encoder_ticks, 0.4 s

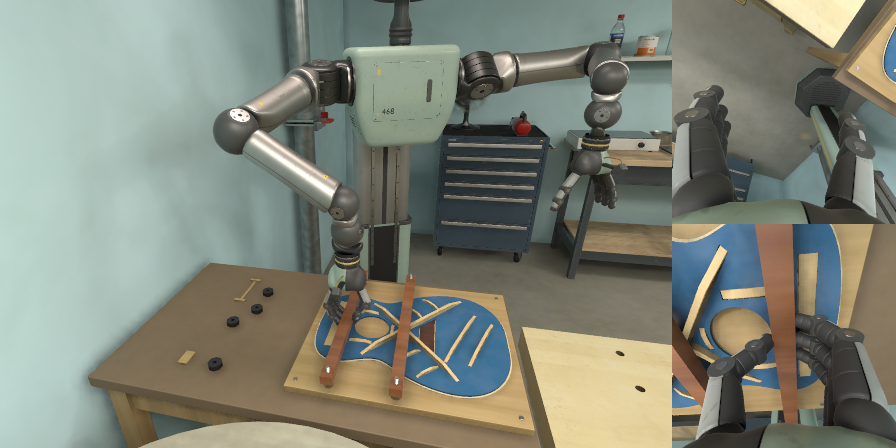R joints 77 45 -114 106 -60 -19 -98, 429 -238 59, 1 -1 -100, -41 -91 1, 21, tips 0 -19 144, 23 19 146, 0 19 146, -23 19 146. L joints 133 81 -137 127 -84 3 -137, 371 414 276, -1 1 -100, 0 -100 -1, 126, tips 0 76 145, 23 -74 147, 0 -74 147, -23 -74 147. Torso joints 930. Base. Camera 1226 -391 670, -90 15 -41, 17 98 -3
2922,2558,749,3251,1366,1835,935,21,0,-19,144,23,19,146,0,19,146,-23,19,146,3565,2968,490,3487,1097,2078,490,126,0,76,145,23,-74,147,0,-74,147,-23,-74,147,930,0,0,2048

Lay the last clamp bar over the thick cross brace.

2922,2558,749,3251,1366,1835,935,21,0,-20,144,23,20,146,0,20,146,-23,20,146,3565,2968,490,3487,1097,2078,490,126,0,76,145,23,-74,147,0,-74,147,-23,-74,147,930,0,0,2048
